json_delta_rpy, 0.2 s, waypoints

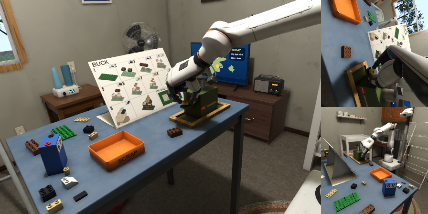R 597 92 98, 25 -42 -87, 87 50 0, 15, tips 22 41 176, 23 90 178, 9 64 89, -14 61 79, -32 59 72. Base. Camera 57 679 398, 71 -60 -37, -67 -74 -9

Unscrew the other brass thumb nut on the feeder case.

{"arm": {"position": {"x": 1.1, "y": -0.6, "z": -0.1}, "rotation": {"roll": -0.7, "pitch": -0.3, "yaw": -10.0}, "grip": 0.10, "thumb": {"thumb_x": 0.1, "thumb_y": 0.7, "thumb_z": 0.0}, "index": {"index_x": 0.0, "index_y": -0.9, "index_z": -0.1}, "middle": {"middle_x": -0.1, "middle_y": 0.0, "middle_z": 0.0}, "ring": {"ring_x": 0.3, "ring_y": 0.0, "ring_z": 0.0}, "little": {"little_x": 0.7, "little_y": 0.0, "little_z": 0.0}}, "base": {"forward": 0.0, "left": 0.1, "turn_left": 0.0}}
